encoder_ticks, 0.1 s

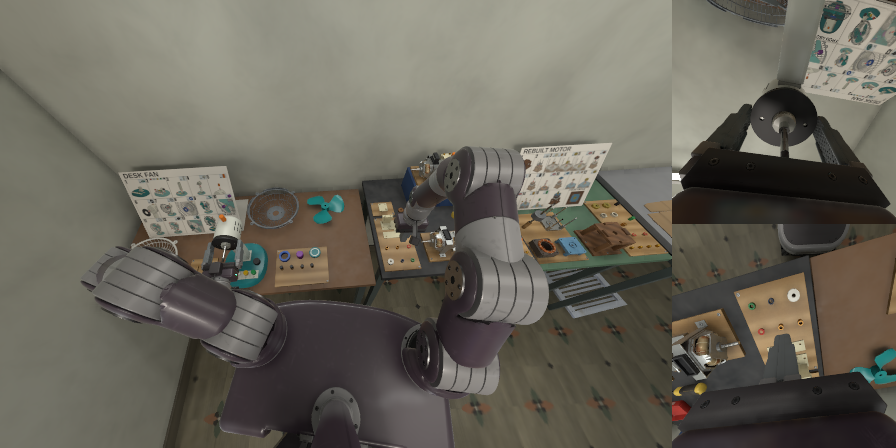R joints -1 28 34 92 0 25 -8, 444 -183 192, 1 0 -100, -14 99 0, 0. L joints 77 49 60 93 -66 -100 -20, 321 427 216, 97 23 1, -23 97 0, 87. Torso joints 795. Base. Camera 12 10 898, 54 7 -84, 12 -99 0
2042,2365,2431,3100,2052,2336,1957,0,2925,2601,2731,3105,1299,911,1823,87,795,0,0,2048

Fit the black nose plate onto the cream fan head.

2042,2365,2431,3100,2052,2336,1956,0,2906,2601,2727,3103,1318,907,1831,77,795,0,0,2048
